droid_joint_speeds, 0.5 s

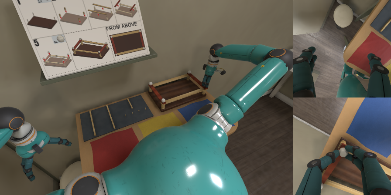R joints 71 128 -64 102 -63 71 62, 354 -579 105, 1 -2 -100, -39 92 -2, 12, tips 0 -15 146, 12 15 147, -12 14 147. L joints 105 114 -54 134 -61 94 -20, 332 329 184, 0 -1 -100, 34 -94 1, 126, tips 0 75 145, 12 -74 147, -12 -74 147. Torso joints 378. Base. Camera -74 147 719, 61 -38 -69, -55 -84 -3

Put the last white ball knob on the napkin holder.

[-0.01, 0.00, -0.01, 0.00, 0.00, -0.02, 0.00, 1.00, 0.000, 0.000, 0.000, 0.000, 0.000, 0.000, 0.000, 0.000, 0.000, 0.00, 0.00, 0.00, 0.00, 0.00, 0.00, 0.00, 0.00, 0.000, 0.000, 0.000, 0.000, 0.000, 0.000, 0.000, 0.000, 0.000, 0.000, 0.000, 0.000, 0.000]
